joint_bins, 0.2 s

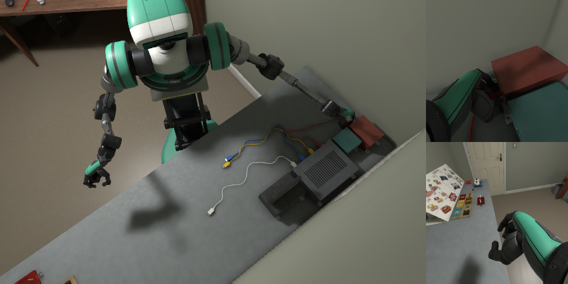R joints 5 32 4 129 -9 -101 105, 455 -405 242, 64 -2 -76, -5 -100 -1, 14, tips 18 27 106, 17 68 108, 6 43 74, -10 40 66, -21 39 60. L joints 5 51 17 51 9 -52 100, 334 808 18, 40 17 -90, 41 -91 1, 4, tips 17 -32 106, 18 -59 109, 6 -45 62, -10 -43 56, -22 -41 51. Torso joints 368. Base. Camera 869 69 1465, -38 3 -92, 20 98 -6

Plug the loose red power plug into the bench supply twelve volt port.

127 128 129 128 128 128 128 37 128 128 128 128 128 128 128 128 128 128 128 128 128 128 128 113 130 138 146 132 119 129 42 128 134 129 127 121 128 128 129 132 128 129 131 128 129 130 128 128 128 128
